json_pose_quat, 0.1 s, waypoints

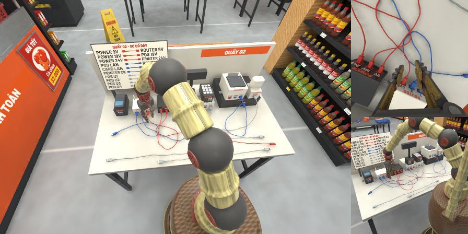R 676 112 880, 1 0 -100, -28 96 -1, 35. Base. Camera 48 167 1734, 54 -21 -82, -36 -93 0
{"arm": {"position": [0.676, 0.112, 0.880], "rotation": [0.003, -0.141, 0.990, -0.003], "gripper": 0.035}, "base": [0.000, 0.000, 0.000]}

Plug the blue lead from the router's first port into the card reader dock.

{"arm": {"position": [0.677, 0.200, 0.880], "rotation": [0.003, -0.403, 0.915, -0.002], "gripper": 0.050}, "base": [0.001, 0.000, 0.000]}
